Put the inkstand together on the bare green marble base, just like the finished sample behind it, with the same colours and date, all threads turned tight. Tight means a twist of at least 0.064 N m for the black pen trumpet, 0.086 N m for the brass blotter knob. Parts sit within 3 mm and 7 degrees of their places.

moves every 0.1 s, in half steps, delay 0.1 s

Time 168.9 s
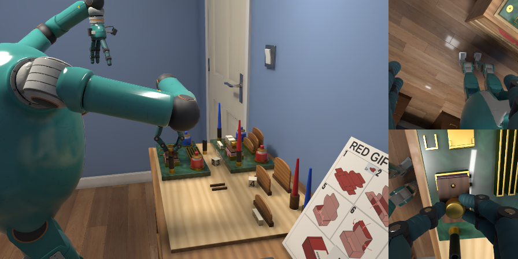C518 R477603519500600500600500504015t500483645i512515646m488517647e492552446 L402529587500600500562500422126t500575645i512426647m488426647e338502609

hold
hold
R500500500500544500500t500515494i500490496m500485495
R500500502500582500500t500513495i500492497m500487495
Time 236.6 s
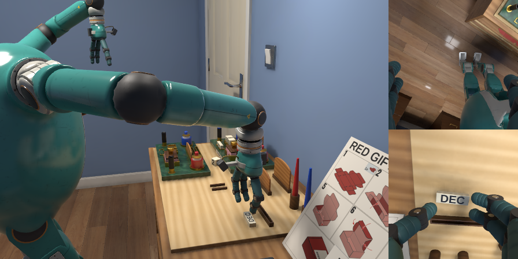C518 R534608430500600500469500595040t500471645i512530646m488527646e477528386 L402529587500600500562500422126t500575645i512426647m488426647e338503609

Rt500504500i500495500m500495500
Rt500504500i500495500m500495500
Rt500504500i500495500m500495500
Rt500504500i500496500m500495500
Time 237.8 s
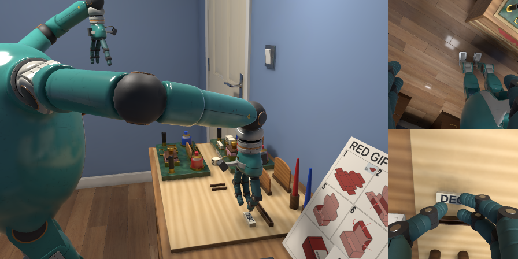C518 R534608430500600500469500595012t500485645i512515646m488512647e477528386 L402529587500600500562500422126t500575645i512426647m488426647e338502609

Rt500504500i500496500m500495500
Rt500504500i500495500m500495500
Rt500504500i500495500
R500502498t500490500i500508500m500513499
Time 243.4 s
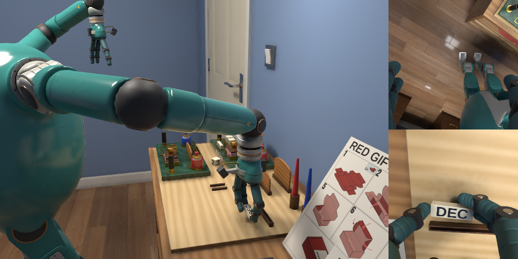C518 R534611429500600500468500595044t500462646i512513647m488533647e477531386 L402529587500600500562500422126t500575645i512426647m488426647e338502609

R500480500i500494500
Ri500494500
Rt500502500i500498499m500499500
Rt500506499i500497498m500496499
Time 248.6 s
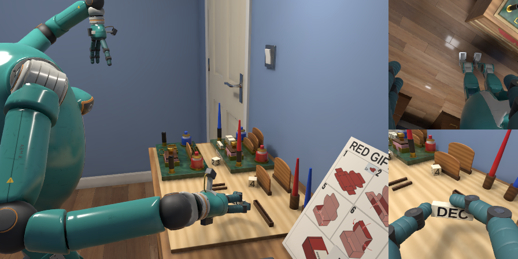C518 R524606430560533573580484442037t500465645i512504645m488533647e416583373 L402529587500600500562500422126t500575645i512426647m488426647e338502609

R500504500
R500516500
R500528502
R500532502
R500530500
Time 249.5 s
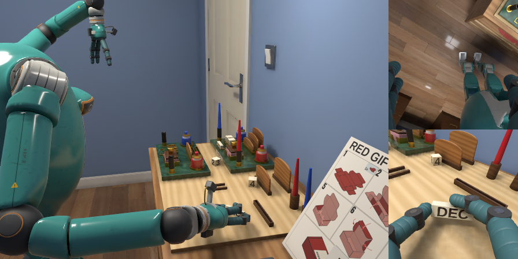C518 R524615430560533573580484442037t500465645i512504645m488533647e415588377 L402529587500600500562500422126t500575645i512426647m488426647e338502609

R500504500
hold
hold
hold
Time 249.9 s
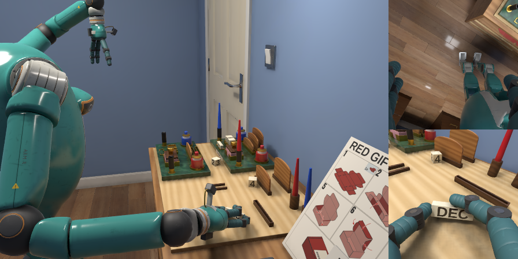C518 R524616430560533573580484442037t500465645i512504645m488533647e415588378 L402529587500600500562500422126t500575645i512426647m488426647e338502609

R500502500
R500504500
R500504500
hold
hold
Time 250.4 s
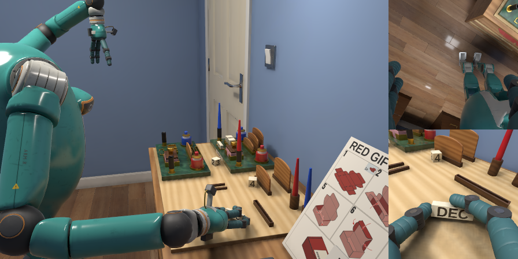C518 R524617430560533573580484442037t500465645i512504645m488533647e415589378 L402529587500600500562500422126t500575645i512426647m488426647e338502609

R500502500
R500504500
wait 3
R500502500
hold
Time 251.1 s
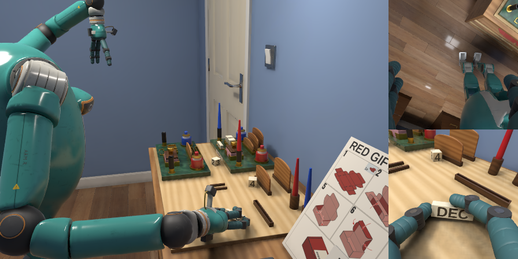C518 R524617430560533573580484442037t500465645i512504645m488533647e415589378 L402529587500600500562500422126t500575645i512426647m488426647e338502609

R500502500
hold
hold
R500502500
R500504500
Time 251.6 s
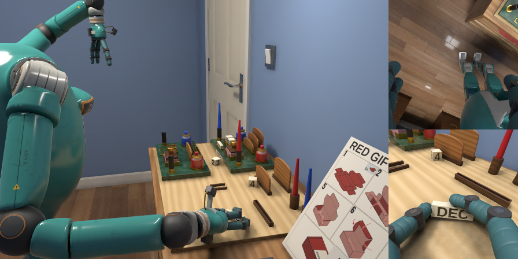C518 R524618430560533573580484442037t500465645i512504645m488533647e415589378 L402529587500600500562500422126t500575645i512426647m488426647e338502609

hold
hold
R500502500
R500504500
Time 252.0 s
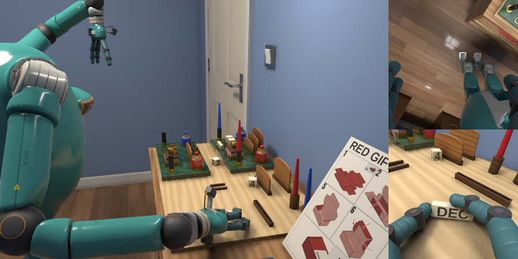C518 R524618430560533573580484442037t500465645i512504645m488533647e415589379 L402529587500600500562500422126t500575645i512426647m488426647e338502609

R500504500
hold
hold
Rt500504500m500495500
Rt500501500m500498500
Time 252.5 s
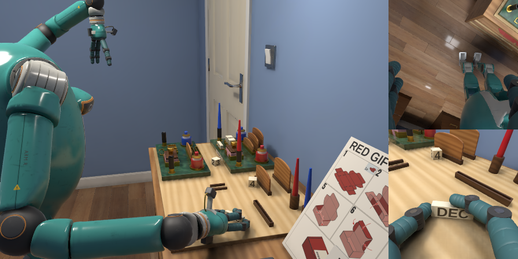C518 R524619430560533573580484442037t500465645i512504645m488533647e415590379 L402529587500600500562500422126t500575645i512426647m488426647e338502609

Rt500499500i500501500m500501500
Rt500498500i500503500m500502500
Rt500496500i500504500m500503500
Rt500495500i500505500m500504500
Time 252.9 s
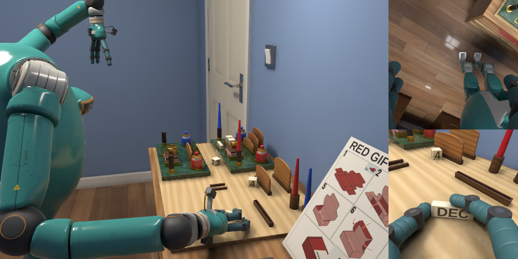C518 R524619430560533573580484442039t500463646i512504645m488535647e415590379 L402529587500600500562500422126t500575645i512426647m488426647e338502609

Rt500488500i500521501m500512500
Ri500528502
Rt500494500i500530502m500506500
Ri500522501m500499500
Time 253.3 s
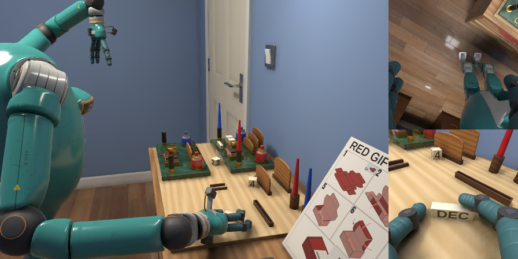C518 R524619430560533573580484442060t500454646i512520646m488543647e415590379 L402529587500600500562500422126t500575645i512426647m488426647e338502609

Ri500513500
Ri500506499
R500498500t500504500i500495499m500497500
R500488500t500512500i500488500m500489500
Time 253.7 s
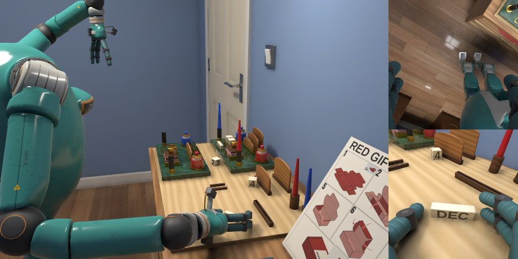C518 R524619430560533573580484442072t500453646i512541647m488543647e415590379 L402529587500600500562500422126t500575645i512426647m488426647e338502609

R500476500i500488500m500488500
R500464500t500512500i500488500m500488500
R500458500t500512500i500488500m500487500e499474474
R500472500494508503500t500512500i500494500m500488500e498466468
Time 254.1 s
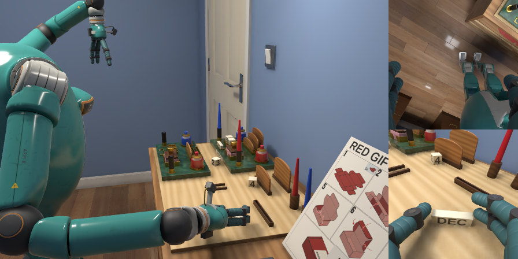C518 R524614430560534573580484442050t500464646i512530647m488532647e415587377 L402529587500600500562500422126t500575645i512426647m488426647e338502609

R500490500489516507500t500511500i500494500m500494500
R498496502489522509500t500506500m500495500
R497500504487524512500t500502499i500497499m500497499e502458469
R497498506487524512500t500505498i500494498m500494498
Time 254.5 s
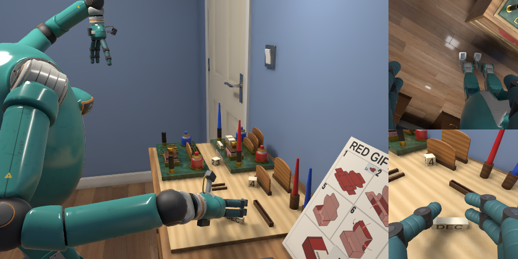C518 R524610430565541564574483435028t500477646i512522647m488523647e416578369 L402529587500600500562500422126t500575645i512426647m488426647e338502609

R499496506487524512500t500501500i500499500m500499500
R500498504486532518500
R502498504483542524500t500499501
R502498504481550528500
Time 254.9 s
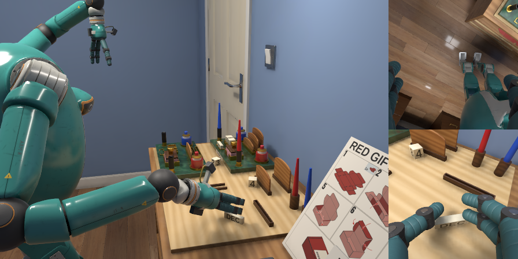C518 R523610431571554546562483423024t500479645i512519646m488520647e415582372 L402529587500600500562500422126t500575645i512426647m488426647e338502609

R502498504482556536500
R504500503485560542500
R506498503491562543500
R504498503495564545500
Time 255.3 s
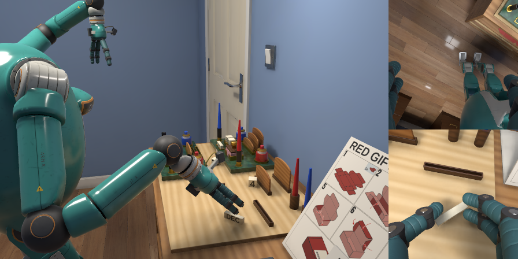C518 R524610431566575509530485406025t500478646i512520647m488520647e428594387 L402529587500600500562500422126t500575645i512426647m488426647e338502609

R504500503502562546500e610496575
R506500503510562545500e598482561
R506502503516560544500e592444507
R504500500519560542500e582418466
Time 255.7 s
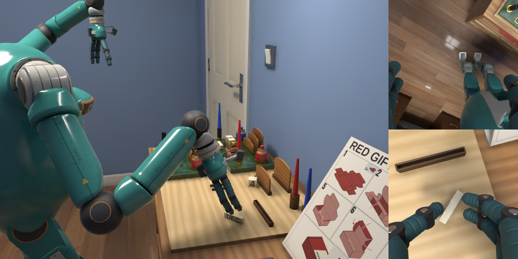C518 R524610431536592486488490401025t500478646i512520647m488520647e450594402 L402529587500600500562500422126t500575645i512426647m488426647e338502609

R503500494522560536500e556430467
R501502496526554529500e533460486
R502498500523540519500e516482496
R500502500513524510500
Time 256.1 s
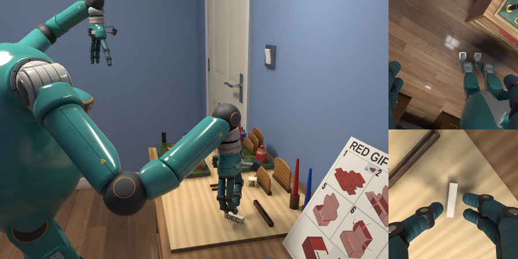C518 R524610431505600494448497415025t500478646i512520647m488520647e464580397 L402529587500600500562500422126t500575645i512426647m488426647e338502609

R500500500507510505500
hold
hold
R502504500
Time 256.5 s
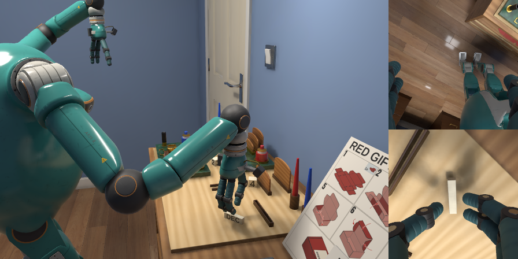C518 R524610431499600500439500421025t500478646i512520647m488520647e464580397 L402529587500600500562500422126t500575645i512426647m488426647e338502609

R502516500500502498500
R502528498
R500530498500502500500
R500524500
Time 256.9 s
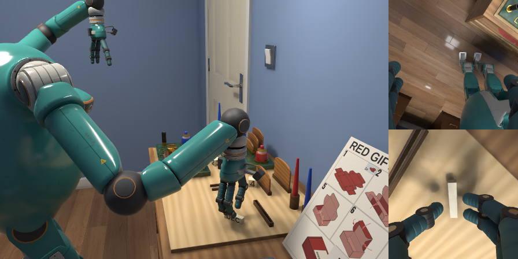C518 R525614431500600500438500421025t500478646i512520647m488520647e463581397 L402529587500600500562500422126t500575645i512426647m488426647e338503609

hold
R500504500
hold
hold
R500502500t500505500i500495500m500494500
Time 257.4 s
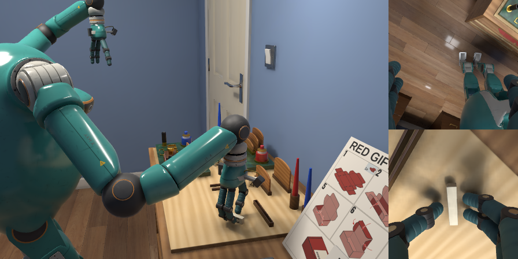C518 R525617431500600500438500422025t500478646i512520647m488520647e462582397 L402529587500600500562500422126t500575645i512426647m488426647e338503609

R500504500
Rt500505500i500495500
Rt500505500i500495500m500494500
Rt500505500i500495500m500494500
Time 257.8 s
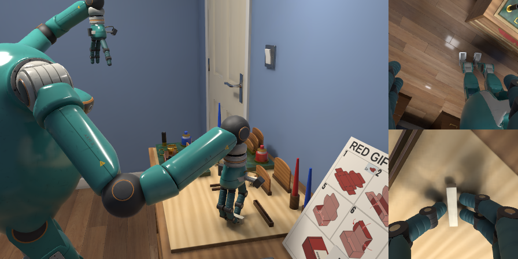C518 R525617431500600500438500422015t500483645i512515647m488515647e462582398 L402529587500600500562500422126t500575645i512426647m488426647e338503609

Rt500505500i500495500m500494500
Rt500501500i500494500m500497500
Rt500503498i500498498m500497498
Rt500508496i500495497m500494497
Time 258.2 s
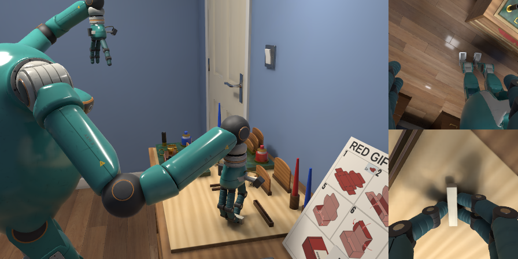C518 R525617431500600500438500422009t500485646i512512648m488512648e462582398 L402529587500600500562500422126t500575645i512426647m488426647e338503609

Rt500512495i500493497m500491496
R500498500i500493497
R500492500
R500486500i500492497
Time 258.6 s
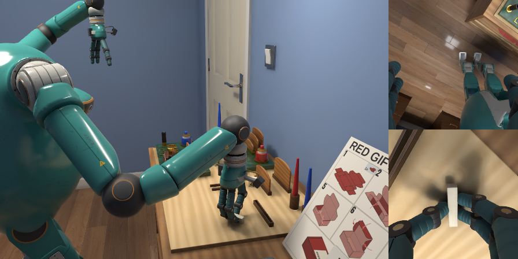C518 R525617431500600500438500422007t500487645i512512646m488511647e462582398 L402529587500600500562500422126t500575645i512426647m488426647e338503609

R499482504500494500500
R495480511500486500500e507484491
R487478524502464500500e511464472
R477476539502442500500e517444460
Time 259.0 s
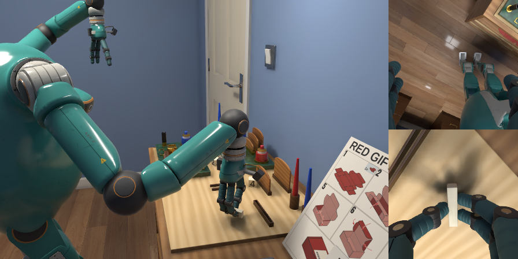C518 R524613433500600500445501417007t500487645i512512646m488511647e463581397 L402529587500600500562500422126t500575645i512426647m488426647e338502609

R470480552504426500500e523428457
R469482558504418500500e526426469
R467484558504414501500e528434484
R465484561506412503500e527458503
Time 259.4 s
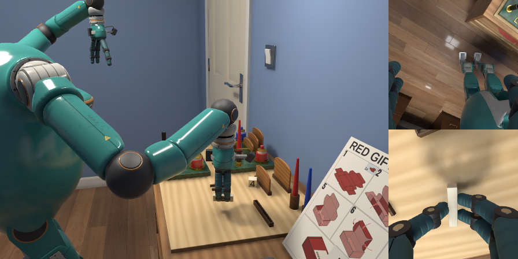C518 R518608444500600502498502400007t500487645i512512646m488511647e468566389 L402529587500600500562500422126t500575645i512426647m488426647e338502609

R467484560506412503500e528472515
R469482562504414501500e533466522
R469484560502414504500
R469482560504414503500
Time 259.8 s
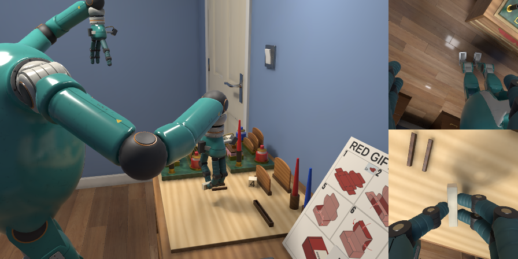C518 R511605458496600503560505420007t500487645i512512646m488511647e475558391 L402529587500600500562500422126t500575645i512426647m488426647e338503609

R467486560502414504500e533482540
R467484560502412504500e536474546
R469484560500414504500e534474550
R469484562500414504500e535472558
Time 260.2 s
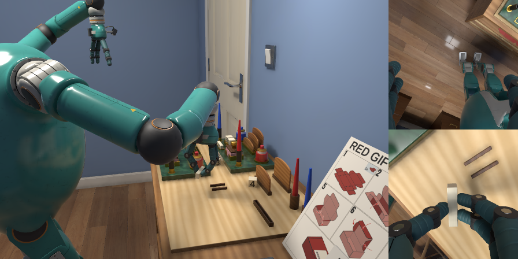C518 R503602471491600500596509474007t500487645i512512646m488511647e482554401 L402529587500600500562500422126t500575645i512426647m488426647e338502609

R469484560499414504500e534476562
R467484560499414504500e532474565
R467484562499414504500e528474567
R467484562499414504500e525474572
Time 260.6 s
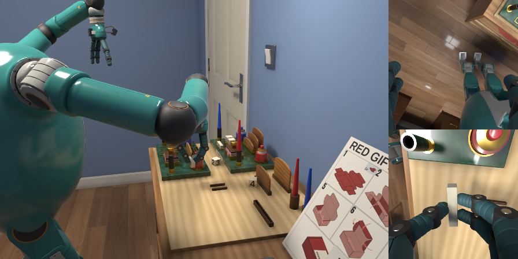C518 R496598484491599492592512538007t500487645i512512646m488511647e489548414 L402529587499600500562500422126t500575645i512426647m488426647e338502609

R465486561498414502500e521468574
R467486560498414502500e517470574
R467488560498414502500e511468575
R467496558496414500500e505480576
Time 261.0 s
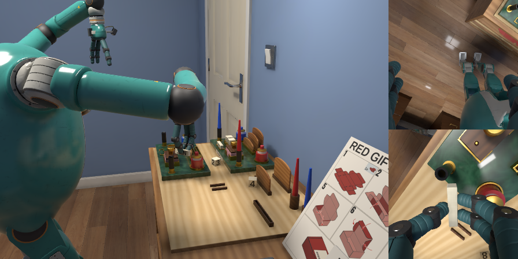C518 R489595498496599485549515586007t500487645i512512646m488511647e494542430 L402529587500600500562501422126t500575645i512426647m488426647e338502609

R467496560496414499500e503474574
R465500561496414499500e499476575
R467496560498414498500e494484567
R467498558498412498500e492494563
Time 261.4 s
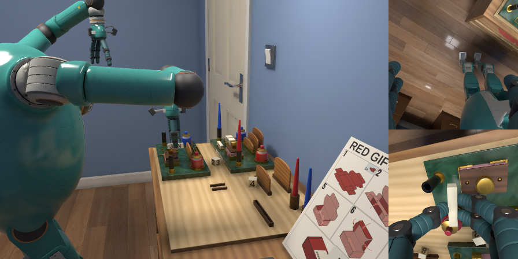C518 R482595511508598483487518597007t500487645i512512646m488511647e495536447 L402529587500600500562500422126t500575645i512426647m488426647e338502609

R465502557498414498500e489498560
R465508559498414498500e487500556
R467514560500412496500e486500552
R467524558500414496500
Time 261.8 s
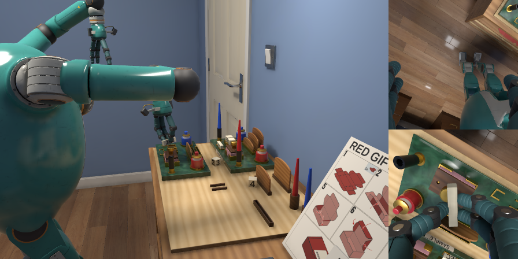C518 R475595525519598490430521569007t500487645i512512646m488511647e493535461 L402529587500600500562500422126t500575645i512426647m488426647e338502609

R467534556500414496500
R469536556501414496500
R470542552501420496500
R475544545500432498500e486528520
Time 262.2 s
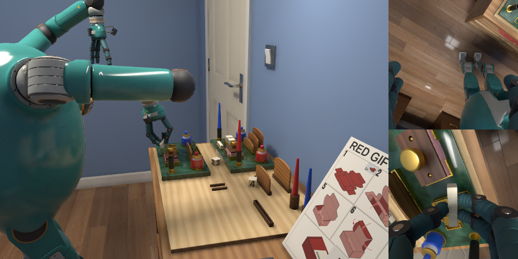C518 R468603538524597504404524513007t500487645i512512646m488511647e489538470 L402529587500600500562500422126t500575645i512426647m488426647e338502609

R484538530500456498500
R492526513502478500500
R497514504502490500500
hold
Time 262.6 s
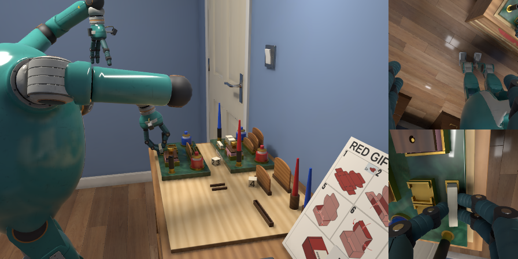C518 R465610543523597511404525484007t500487645i512512646m488511647e487542473 L402529587500600500562500422126t500575645i512426647m488426647e338502609

hold
hold
R500500502500498502500
R502500504
R502502504500498502500
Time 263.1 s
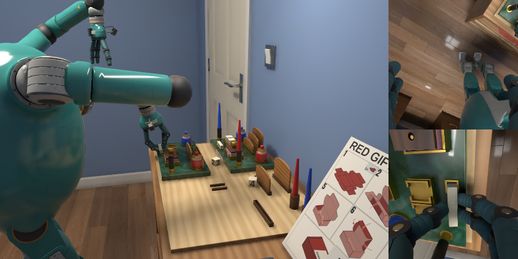C518 R465610544523597511405524483007t500487645i512512646m488511647e487542473 L402529587500600500562500422126t500575645i512426647m488426647e338502609

R502504502
R502504498
hold
R500502500492500499500
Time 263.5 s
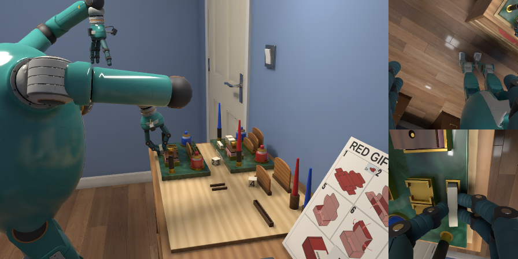C518 R465611544522597512404524482007t500487645i512512646m488511647e487543472 L402529587500600500562500422126t500575645i512426647m488426647e338502609

R498504502486500498500
R496502502490500497500
R498500502496500500500
R502502502496500515500
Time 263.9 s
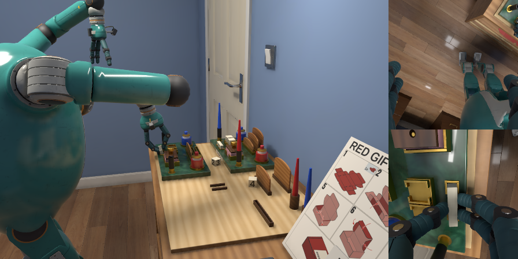C518 R465612544523597505405524481007t500487645i512512646m488511647e486542476 L402529587500600500562500422126t500575645i512426647m488426647e338502609

R506502501493500529500
R510502501494500535500
R510504503496500535500
R506502501497500523500
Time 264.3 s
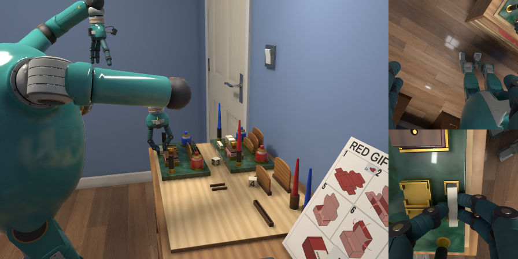C518 R466612544502600501402502480007t500487645i512512646m488511647e486544474 L402529587500600500562500422126t500575645i512426647m488426647e338502609

hold
hold
hold
Rt500505498i500496498m500495498
Rt500501500i500499500m500499500
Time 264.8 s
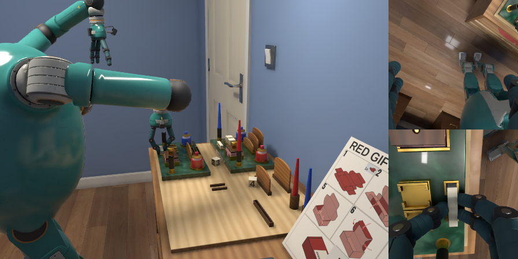C518 R466612544496600500402496480007t500487645i512512646m488511647e487545473 L402529587500600500562500422126t500575645i512426647m488426647e338502609

Rt500498500i500502500m500502500
Rt500497500i500503500m500503500
Rt500497500i500504500m500504500
hold
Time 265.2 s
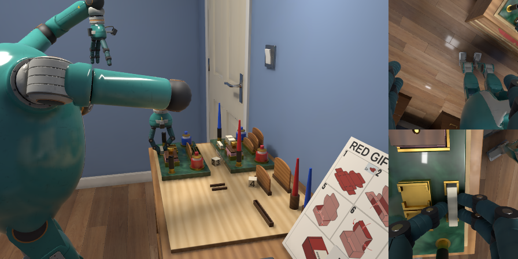C518 R466612544496600500402496480011t500485646i512513647m488513647e487545473 L402529587500600500562500422126t500575645i512426647m488426647e338502609

Rt500499500m500503500
hold
hold
hold
R502494502
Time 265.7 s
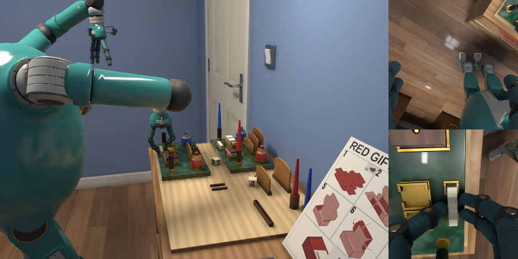C518 R466612544496600500402496480016t500484645i512516647m488516647e487545473 L402529587500600500562500422126t500575645i512426647m488426647e338502609

R502488500t500499500
R500480500
R498476500
R500480500
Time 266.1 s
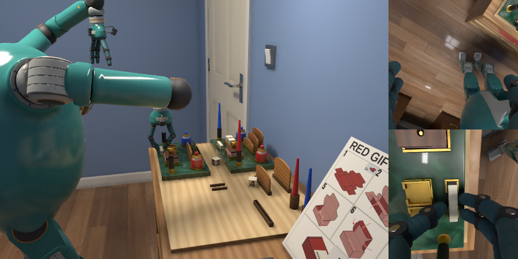C518 R466609544496600500402496480017t500483645i512516647m488517647e487544473 L402529587500600500562500422126t500575645i512426647m488426647e338502609

R500492500
hold
hold
R510490497500506500500t500492500i500508500m500508500
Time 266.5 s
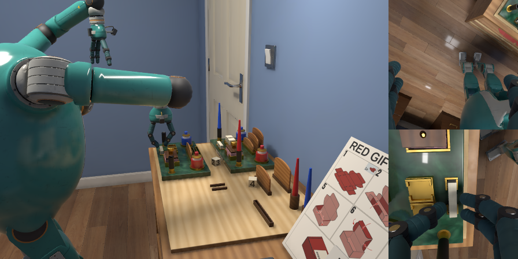C518 R466607544496600500402496480017t500483645i512516647m488517647e487543473 L402529587500600500562500422126t500575645i512426647m488426647e338502609

R523478491500516500500t500487500i500513500m500513500
R556472477500538498500
R588472465500558498500
R610478456500572498500
